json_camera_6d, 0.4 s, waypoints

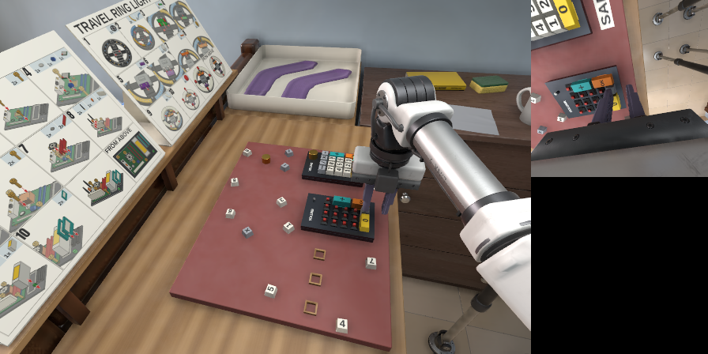R 214 55 596, 5 75 66, 96 14 -23, 24. Camera 1387, -6 -74 -67
{"arm": {"position": [0.214, 0.055, 0.596], "rotation": [0.261, -0.652, 0.712, 0.964, 0.135, -0.229], "gripper": 0.024}}

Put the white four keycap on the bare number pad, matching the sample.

{"arm": {"position": [0.149, 0.147, 0.494], "rotation": [0.222, -0.659, 0.718, 0.973, 0.106, -0.204], "gripper": 0.024}}
